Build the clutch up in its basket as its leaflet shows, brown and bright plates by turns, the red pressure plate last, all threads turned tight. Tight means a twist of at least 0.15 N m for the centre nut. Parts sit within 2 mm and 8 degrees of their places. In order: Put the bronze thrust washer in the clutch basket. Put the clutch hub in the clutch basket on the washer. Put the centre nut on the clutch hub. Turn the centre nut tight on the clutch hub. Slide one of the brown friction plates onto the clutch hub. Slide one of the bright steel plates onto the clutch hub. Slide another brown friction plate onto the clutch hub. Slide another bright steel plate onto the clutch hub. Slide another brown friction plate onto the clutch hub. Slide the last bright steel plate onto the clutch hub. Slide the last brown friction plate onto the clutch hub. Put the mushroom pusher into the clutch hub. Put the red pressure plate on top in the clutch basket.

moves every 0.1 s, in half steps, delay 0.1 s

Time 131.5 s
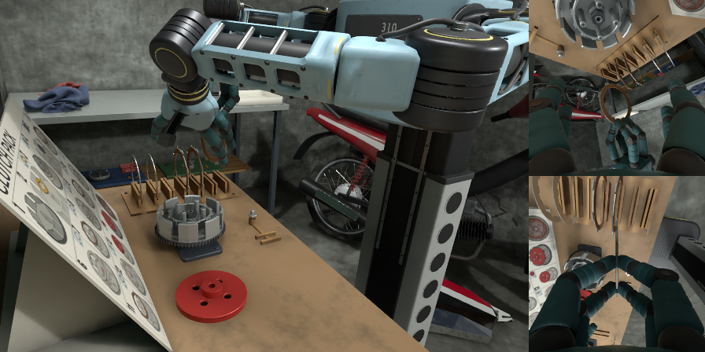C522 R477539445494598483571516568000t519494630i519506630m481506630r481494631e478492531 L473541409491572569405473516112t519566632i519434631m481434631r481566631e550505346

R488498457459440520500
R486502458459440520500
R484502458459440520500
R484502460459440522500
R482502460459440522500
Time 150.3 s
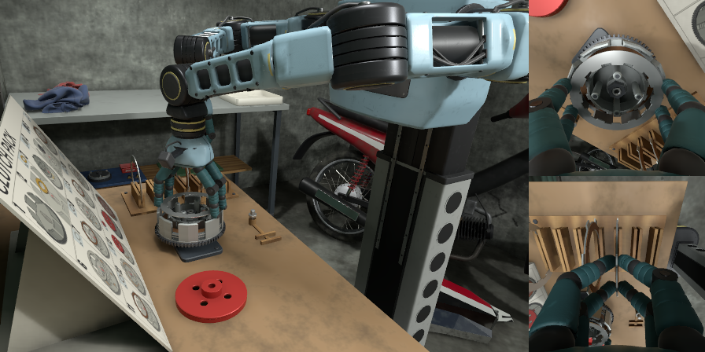C522 R464564461500600500587500549000t519493631i519507631m481507631r481493631e481502536 L471574409500600503404500529100t519558632i519442632m481442633r481557633e534499368

Rt500524485i500465474m500468475r500534475 Li501521503m501518502r501482502
Ri500466475m500468476 Lt500494501i501510502m501509502r501491502
Rm500469477 Lt500499500i500499500m500500501r500500501
Lt500502500i500498500m500498500r500502500
Lt500503500i500497500m500498500r500502500
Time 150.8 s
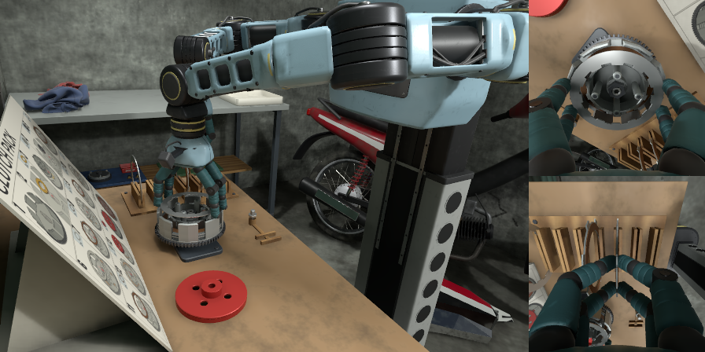C522 R464564461500600500587500549000t519494630i519507631m481506630r481494631e481502536 L471574409500600503404500529104t519559632i519439632m481440633r481559633e534499368

hold
Lt500503500i500497500m500498500r500502500
Lt500503500i500497500m500496499r500504499
Lt500503500m500496499r500504499
Li500498500r500504499
Lt500501499i500499499m500498499
Lm500498499r500502499
hold
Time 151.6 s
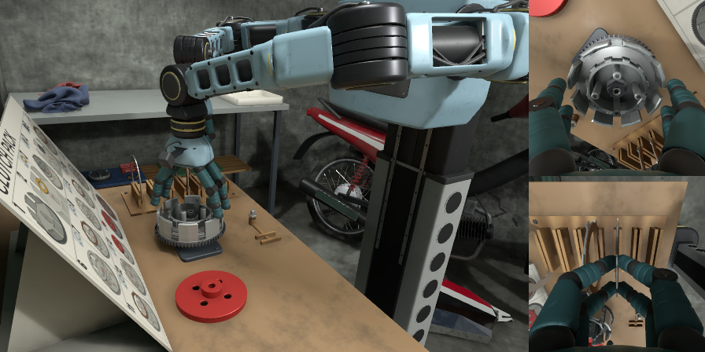C522 R464564461500600500587500549000t519494630i519507631m481506630r481494631e481502536 L471574409500600503404500529112t519565631i519435631m481435631r481566631e534499368

L502482500506500501500t500501500
L504450499514500502500
R504478499 L506424497527498504500
R504440499 L508414497541498506500
R509406491e493468493 L507414495553498506500
R517386475 L509416495560500507500
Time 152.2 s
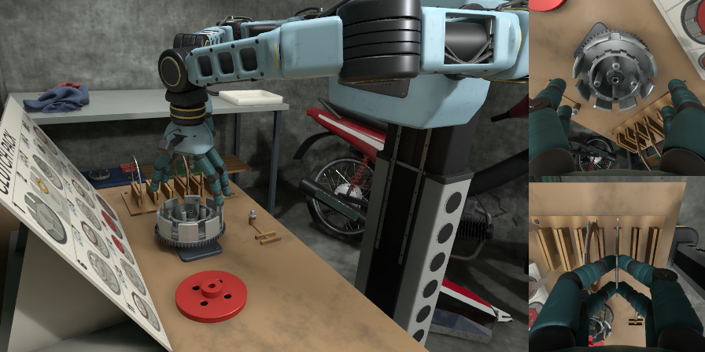C522 R464558461500600499587500549000t519494630i519507631m481506630r481494631e481500536 L471562409498598520404492527112t519566631i519434631m481434631r481566631e539497359

R527390451498498500500 L509418495564500507500
R540404427496492503500 L507420495564498509500
R542428419491484505500 L507420495566498508500
R537450424483472509500t500522487m500468476 L507422495566498508500
R527468435475462512500 L508434497555500506500
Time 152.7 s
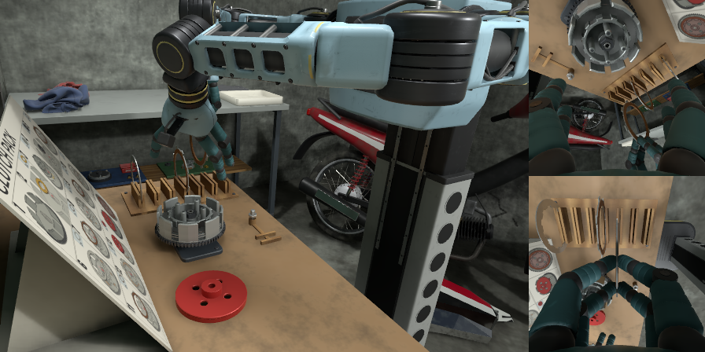C522 R469541449497600496584505555000t519494630i519507631m481506630r481494631e476494528 L472546409493581558405477520112t519566631i519434631m481434631r481566631e548502348

R518480445468452515500 L506456499537500505500
R513488452462446518500
R508494458461442520500
R505496463459440520500 L502496500
R501500464459440520500 L502498500502500500500
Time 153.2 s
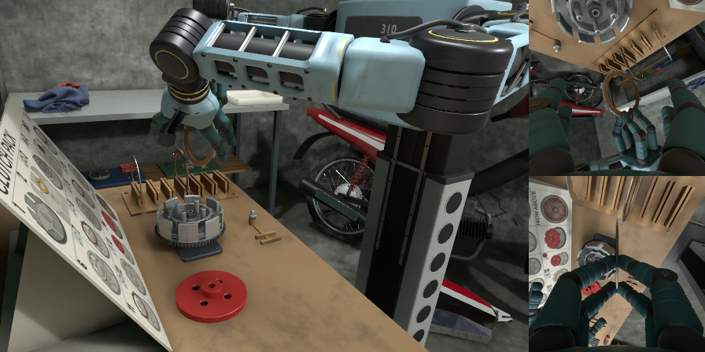C522 R472539440492596475563524574000t519494630i519506631m481506630r481494631e478496530 L473541409491571570405472516112t519566631i519434631m481434631r481566631e550505346

R499500466459440520500
R497502466459440522500
R497502468459440522500
R497502468459440522500
R497502468459440520500
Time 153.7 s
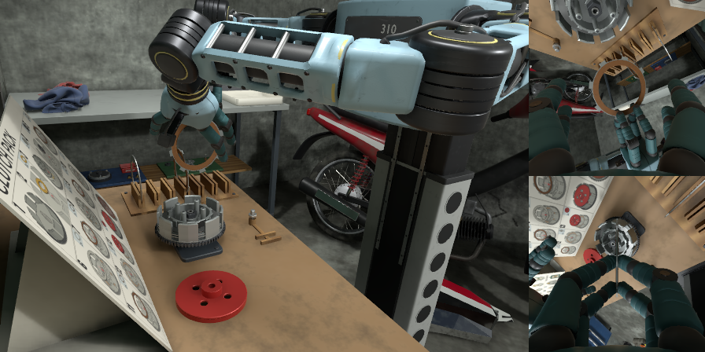C522 R471539432497584446522554582000t519494630i519506631m481506630r481494631e482499537 L473541409491571570405473516112t519566631i519434631m481434631r481566631e550505346

R495504468457440521500
R496504472464450517500e507510509
R495502482476468514500
R499500492487484508500
L504498499
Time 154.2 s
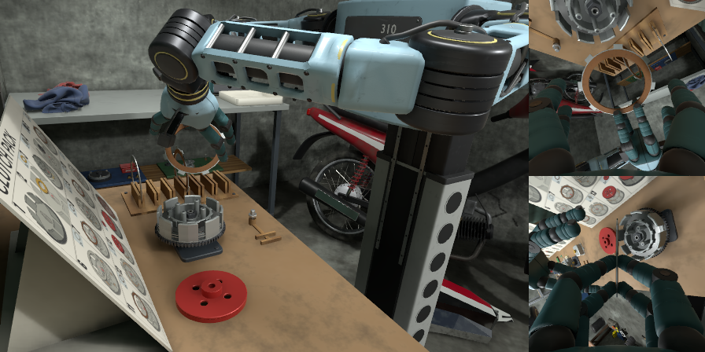C522 R471539427508572431493570572000t519494630i519506631m481506630r481494631e484501540 L473541409491571570405473516112t519566631i519434631m481434631r481566631e550505346

hold
R502500500498500500500
hold
hold
R502498500
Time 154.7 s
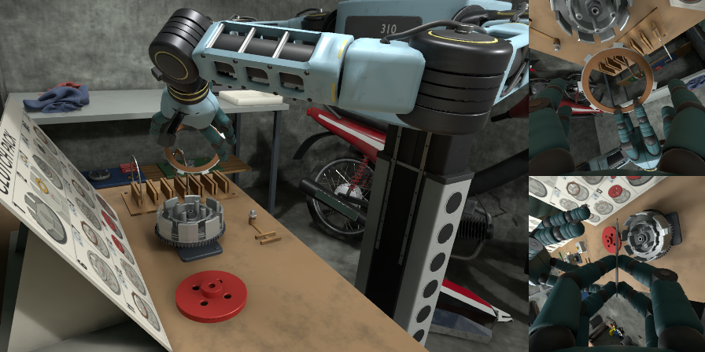C522 R470539427508571430492571570000t519494630i519506631m481506630r481494631e484501540 L473541409491571570405473516112t519566631i519434631m481434631r481566631e550505346

L501508510
L498524527
L496538541502502500500
L497542547
L498536539
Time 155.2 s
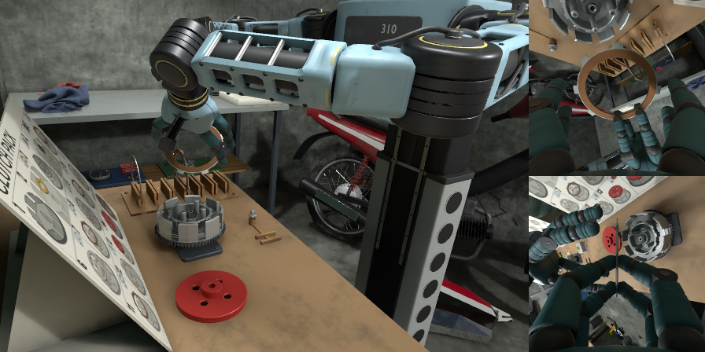C522 R470539427508570429492571570000t519494630i519506631m481506630r481494631e484501540 L472546415492570571405473517112t519566631i519434631m481434631r481566631e548507348

L500522524500500500500
hold
hold
Lt500488500i500513500m500512500r500488500
hold
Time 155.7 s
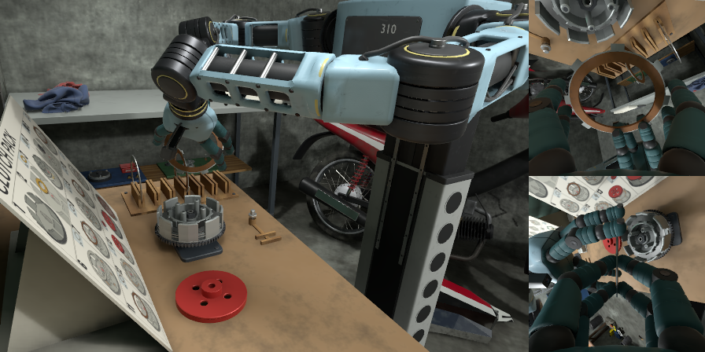C522 R470539427508570429492571570000t519494630i519506631m481506630r481494631e484501540 L472548417492570571405473517103t519560632i519440631m481440632r481560632e547508350

Lt500490500i500510500m500510500r500490500
L504498499t500500501i500504502m500503502r500497502
Lt500494503i500513504m500512504r500489504
Lt500488503i500522504m500521504r500480504
Lm500519503
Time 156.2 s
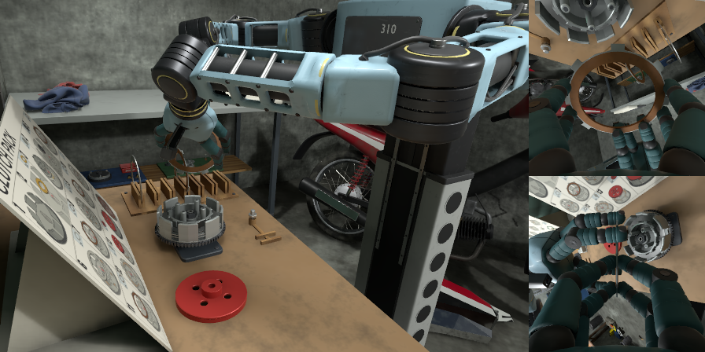C522 R470539427508570429492571570000t519494630i519506631m481506630r481494631e484501540 L472548417492570571405473517099t519558632i519443632m481443632r481558632e547508350

Li500520503
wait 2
Rt500511495i500481490m500482490r500519490
Rt500499500i500499500m500501500r500501500
Rt500498500i500502500m500502500r500498500
Rt500496500i500504500m500503500r500496500
Rt500495499i500506499m500505499r500494499
Rt500495500m500505500r500494500
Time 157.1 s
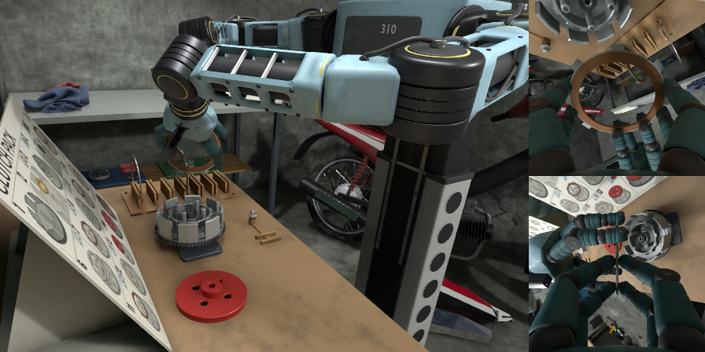C522 R470539427508570429492571570005t519489630i519511631m481510631r481490631e484501540 L472548417492570571405473517099t520558632i519443632m481443632r481558632e547508350

Rr500496500
Ri500501500
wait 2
R502488512502500500500
R497466535504502499500
R485460549509512495500 L503506495492500499500
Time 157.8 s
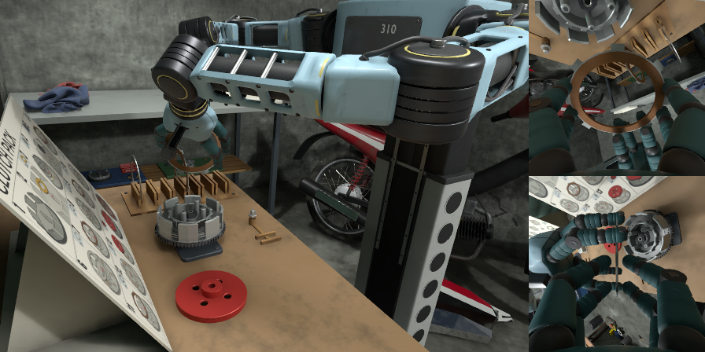C522 R470537429508571430492570571011t519486631i519514631m481514631r481486631e485501541 L472548417492570571405473517099t520558632i519443632m481443632r481558632e547508350

R471474549519528489500 L503516491475500498500
R459496536530544485500 L502528488461500496500
R451516524536554483500 L500536484451500495500
R446526516540558482500 L499540482447498494500t498488503i501520503m501518503r501481503
R446530514541560480500 L499540480445498494500
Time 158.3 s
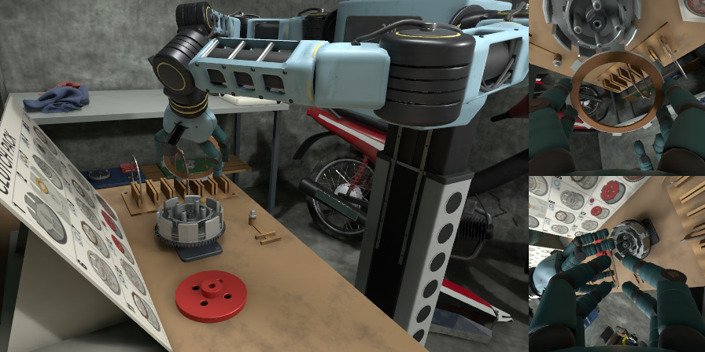C522 R461538436498583444521555581011t519486631i519514631m481514631r481486631e484499541 L471555414495586550404481522099t519558632i519443632m481443632r481558632e544503352

R446530514542560482500 L501540482445500494500
R446530514542562482500 L501540482445500494500
R442532515542562482500 L501540482445500494500
R440536515542562482500 L501540482445500494500e462472558
R436542516542560482500 L502544484449500496500e466480558
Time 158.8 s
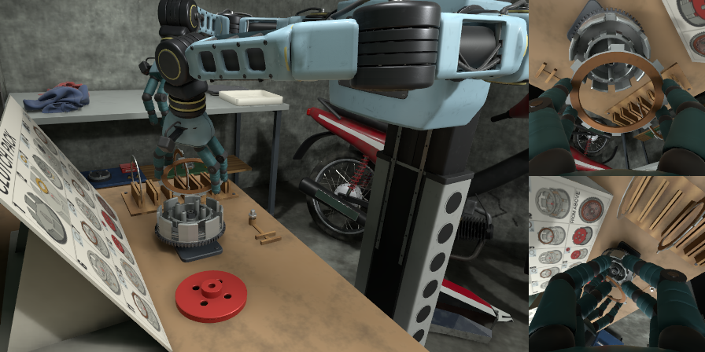C522 R450544440493595470558528576011t519486631i519514631m481514631r481486631e477498530 L471563410499599517404494527099t518558633i519443632m481443633r481557632e538497361

R432548518542560482500 L502550488457500496500e470492555
R426556519542560482500 L503546491469500498500
R420562520540558482500 L501532496
R430556517534550487500
R453538513
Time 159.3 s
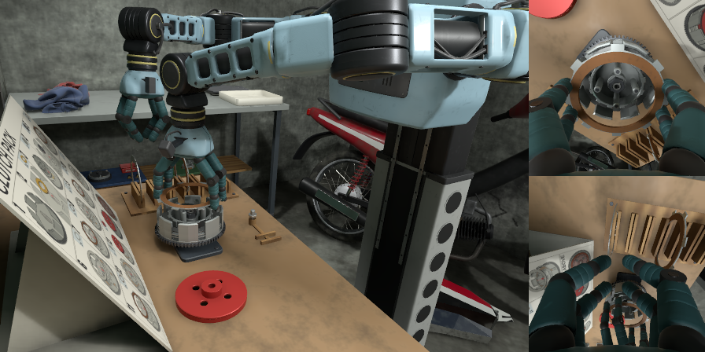C522 R436554443499600495583503556011t519486631i519514631m481514631r481486631e472499515 L471570408500600501404500527099t518558633i519443632m481443633r481557632e534496368

L504500499
hold
hold
hold
R502500498500500500500
